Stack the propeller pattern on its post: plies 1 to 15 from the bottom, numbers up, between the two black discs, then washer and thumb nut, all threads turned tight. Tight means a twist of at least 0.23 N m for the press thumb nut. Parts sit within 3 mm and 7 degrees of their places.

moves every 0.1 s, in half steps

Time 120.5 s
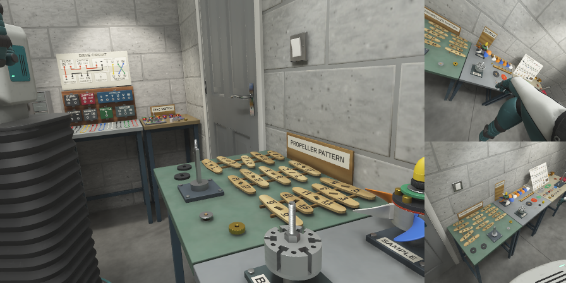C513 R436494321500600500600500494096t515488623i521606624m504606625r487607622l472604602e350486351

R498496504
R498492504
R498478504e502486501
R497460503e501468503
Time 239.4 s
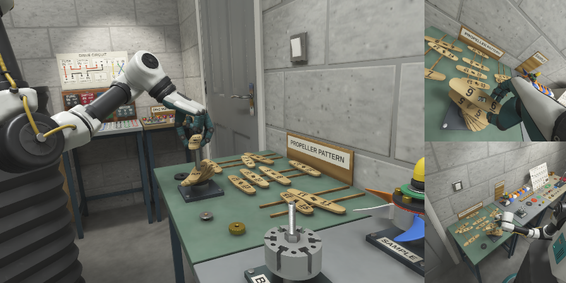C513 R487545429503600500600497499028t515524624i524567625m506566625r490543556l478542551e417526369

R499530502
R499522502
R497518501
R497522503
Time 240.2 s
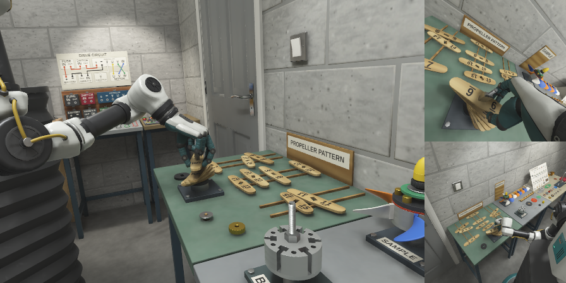C513 R487560429503600500600497499028t515524624i524567625m506566625r490543556l478542551e412527367

R499538502
R499518502t502515497i498491498m500493498
Rt500505499i499497499m500498499
Rt500499500i500501500m500501500
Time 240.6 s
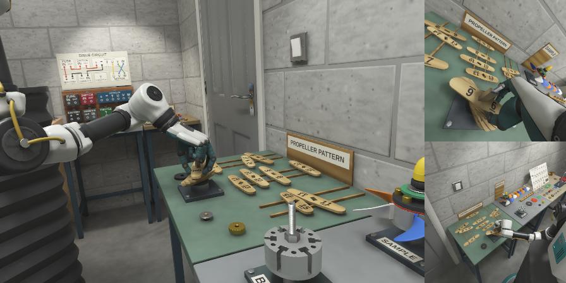C513 R487564429503600500600497499029t515524624i523568626m506567625r490543556l478542551e411527367

Rt500497500i501503500m500503500
Rt500495500i501505500m500505500
Rt500494500i500507500m500508500r500498504l501498504
Rt500497500i500504500m500505500r500499504l500499503
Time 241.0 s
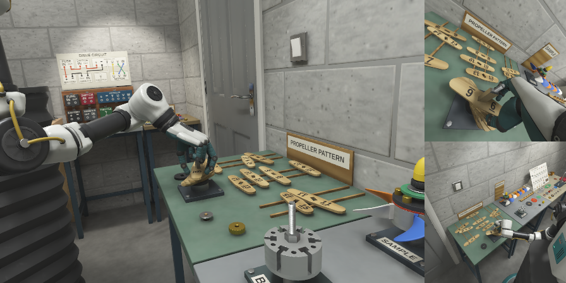C513 R487564429503600501600497499041t514518624i524574626m506574626r490542558l478540553e411527367

Rr500498507l501498506
R497486501t501501500r500500504l500500503
R497468501r500500504l500500503
R499442502r500500502l500500502
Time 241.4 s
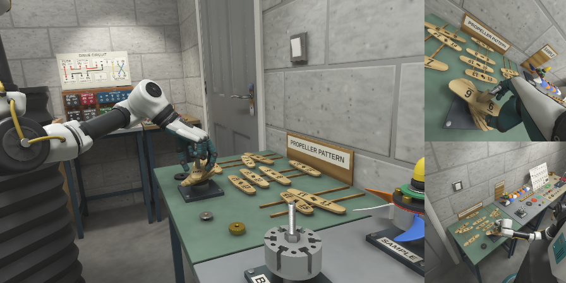C513 R487561429503600501600497499042t515518624i524575626m506575626r490541563l478540557e411527367

R499418502r500500502
R498410504l501500501
R499422502r500500501l501500501
R499448502r500499501
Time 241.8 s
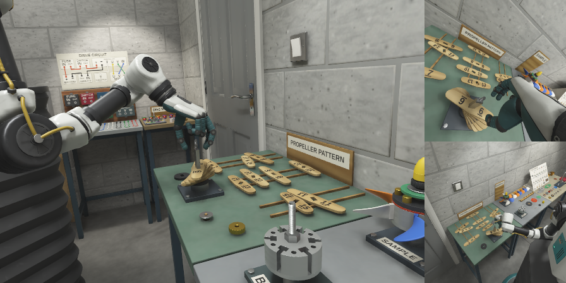C513 R487545429503600501600497499041t515519624i524575626m506575625r490541565l479540559e416527368

hold
R497492501r500499501
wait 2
Rt500499500i499501500
Rt500493501i498509501m500490495
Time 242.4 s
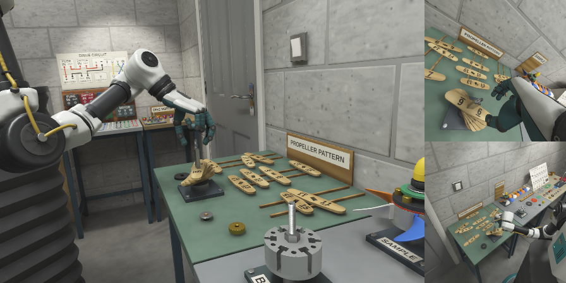C513 R487543429503600501600497499041t515519624i524575626m506575625r490540566l479540559e418526369

Rt499482501i495520501m499477480
Rt500474500i493526499m500471461
Rt500476498i494521497m501480457
Ri496511497m501493472
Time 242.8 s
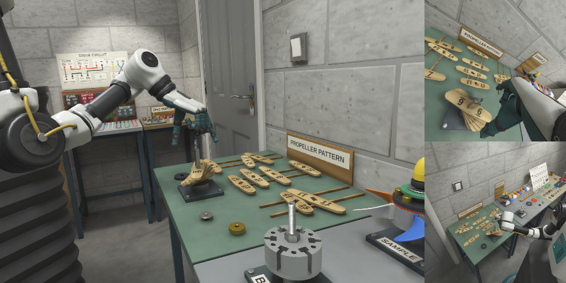C513 R487544429503600501600497499068t515491624i517604625m506544582r490540566l479540559e418526369

hold
Rm500500496
hold
R502500512t500515501i499489501
R506506528501498498500t500516500
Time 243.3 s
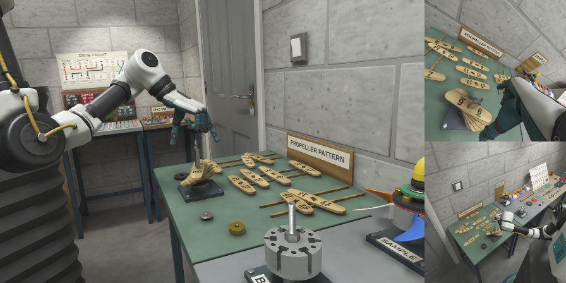C513 R487544430503600501600497499067t515491624i515603625m506544575r490540566l479540559e418526370

R513514553502496496500t500514498i500487500
R518524577504492495500t500509492i500487489
R521532591508490492500t501512485i501486484
R519540595508490490500t501510486i501490485
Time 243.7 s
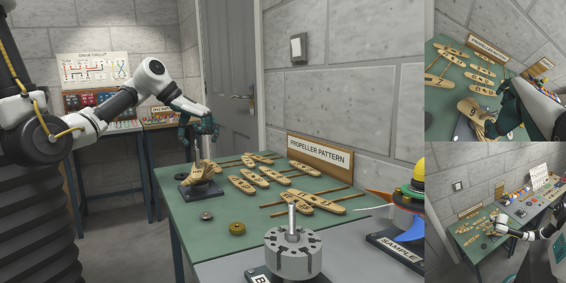C513 R491548443505600503600494503038t515510616i515582616m506544574r490540566l479540559e415528382

R514546590511488489500t500503497i500500501
R511550587511486489500t500502496i500499497
R508556586513482490500
R506558585513480490500
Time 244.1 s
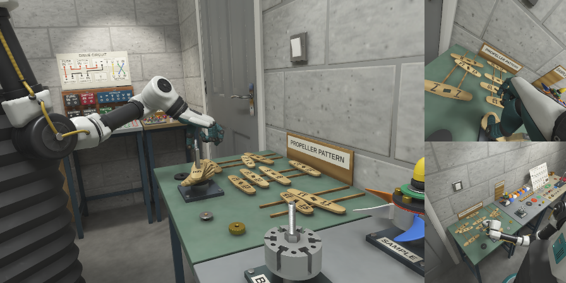C513 R494557458511599509599489510031t516515609i516579611m506544574r490540566l479540559e412528393

R504560584513476490500
R504560584510476491500
R505560582509476493500
R507560581511480494500
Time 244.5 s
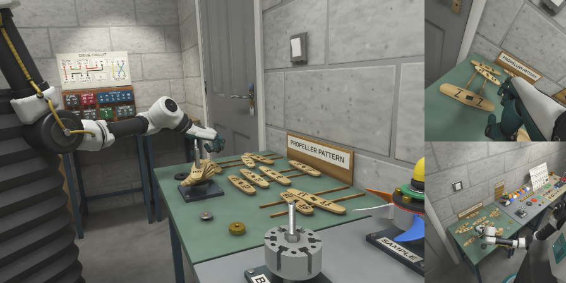C513 R495570477514597518595482526030t516516607i516578607m506544574r490540566l479540559e413526401

R507554572510482496500
R504542558509486495500
R502524538506490496500
R499512517
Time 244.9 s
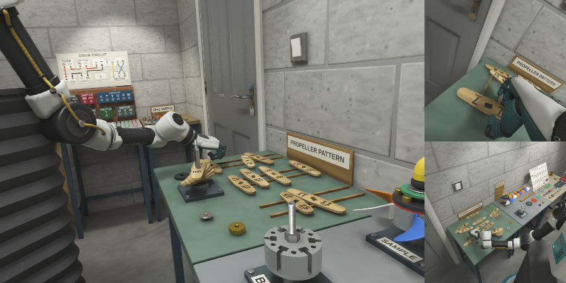C513 R496579489515596525591477534030t516516607i516578607m506544574r490540566l479540559e416523408

hold
hold
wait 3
R498498499
hold
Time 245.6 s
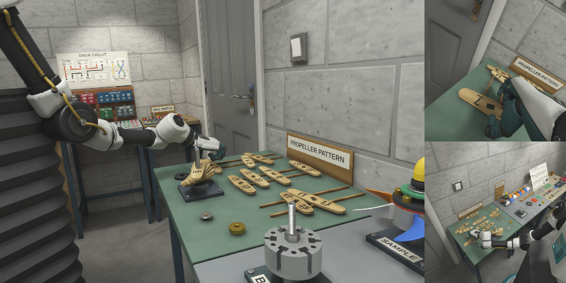C513 R496580489514596526591477534030t516516607i516578607m506544574r490540566l479540559e417523408

hold
R498496499
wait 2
R498504499
R496510498
R498514499
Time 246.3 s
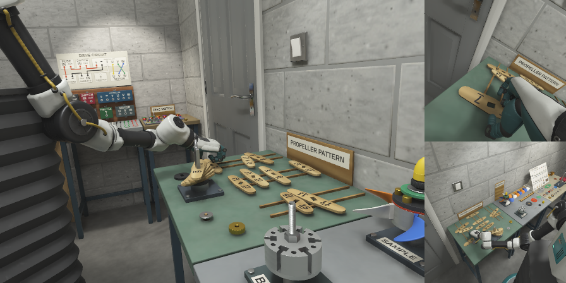C513 R496581489514596525591477534030t516516607i516578607m506544574r490540566l479540559e417523409

R498512499
R498512499
R498512499
hold
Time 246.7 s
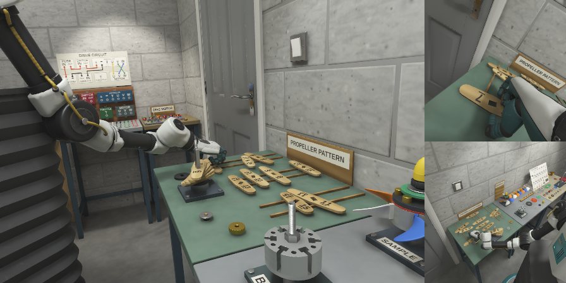C513 R496583489515596526591477535029t516517607i516578607m506544574r490540566l479540559e418523409

Rt501505500i501495500
R498510499
Rt501505500i501495500
Ri500495500
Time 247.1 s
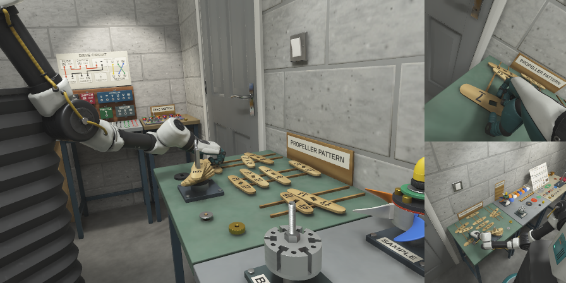C513 R496583489514596526591477535023t517520606i517573607m506544574r490540566l479540559e418522409

Ri500495500
Rt500502500i500495500
Rt499498501i500499500
Rt500503500i501497499m500500498r500500499l500500499
Rt500507499i501493497m500500497r500500497l500500497
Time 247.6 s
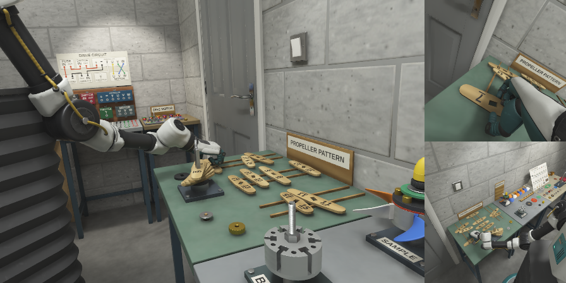C513 R496583489514596526591477535021t517521606i517569608m506544574r490540566l479540559e418522409

Rt500510498i501491496m500500497
Rt500507498i501493497m500500497r500500497
Rt500509498i501490497m500500497r500500497l501501498
Rt500510497i502489496m500500497l501501498
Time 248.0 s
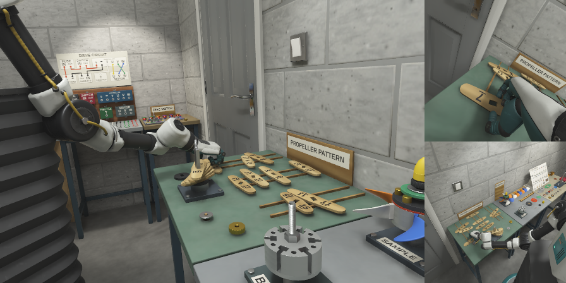C513 R496584489514596526591477535020t517522606i517570607m506544570r490540563l478540556e418522409

Ri502488496m500500497r500500497l501501498
hold
Rt500511497m500500497r500501497l500500498
R499502497
R499496497m500500497r500501498l500500498
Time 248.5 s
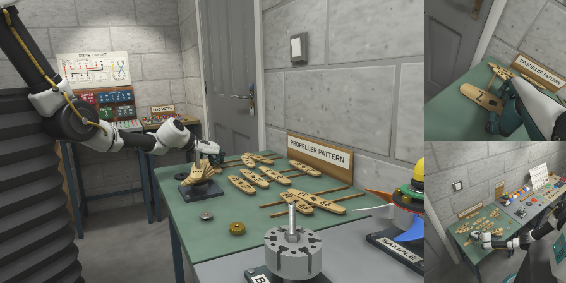C513 R496583489514596526591477535019t517522606i517570608m506544566r490540559l479541553e418523409

R500486496
R499476491
R500458480t500507497i502491496m500501499r500501499l500501499
R497438466499502502500t500504498i501494498m500501499
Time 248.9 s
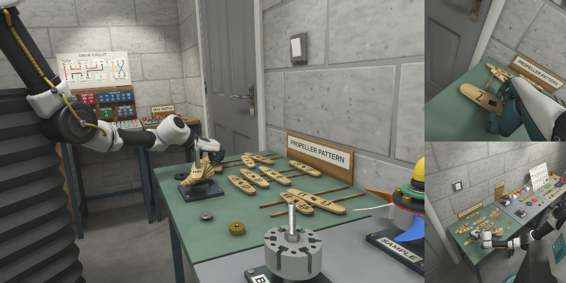C513 R497580488514596526591477534019t517522607i517569608m506544564r490541557l478541552e417524407

R497420449498502504500
R499410439498502506500r499501499
R501408429497502507500t499506497i501492497
R499408426498500510500t499507497i501491497r500501499
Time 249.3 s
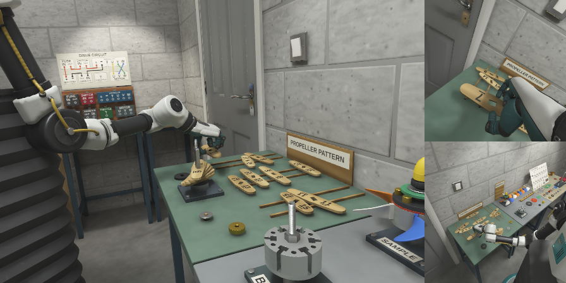C513 R497564476512596524592480533020t517522607i517569608m506545563r490542556l478542551e415527396

R497412423497500512500t500509497i502490496
R496414420495500513500t500510496i502489495
R492420416495504513500t500511496i502488495
R487428412494510515500
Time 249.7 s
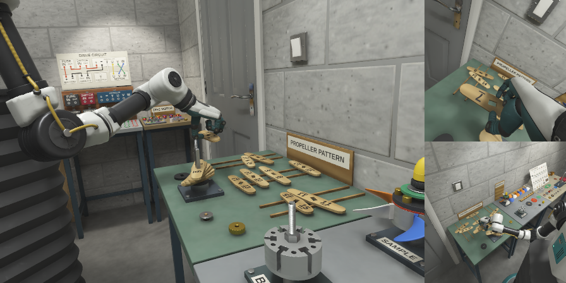C513 R496548461504597522594488533020t517522607i517569608m506545563r490543556l478542551e421526382

R477444404495518517500
R468466400495522517500
R463488407496522516500
R467506428497516512500
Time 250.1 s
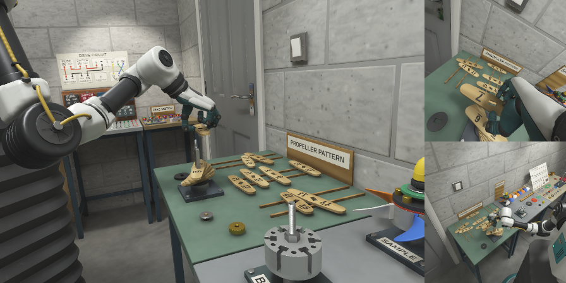C513 R490541442497598520598499521020t517522607i517569608m506545563r490543556l478542551e427522363

R476512453497510507500
R488510478t500509496i502490496
R496502494499502502500t500506497i501493497
Rt500504498i501494498
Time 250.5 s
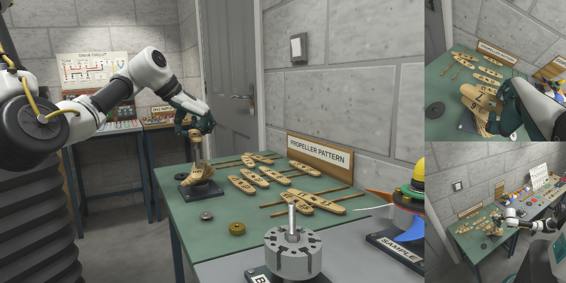C513 R487543435494598519599503517020t517522607i517569608m506545563r490543556l478542551e428520355

hold
hold
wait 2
R498498504
R498498506
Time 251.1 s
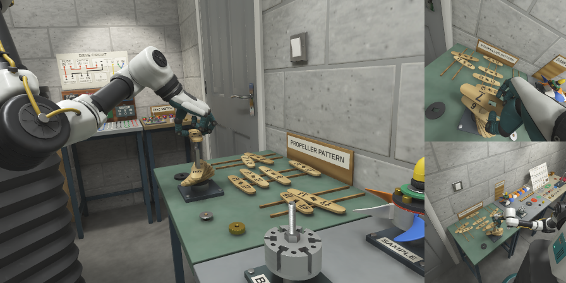C513 R487543436494598519599503517020t517522607i517569608m506545563r490543556l478542551e428520355

hold
R498498504
hold
hold
R499498502498498506500
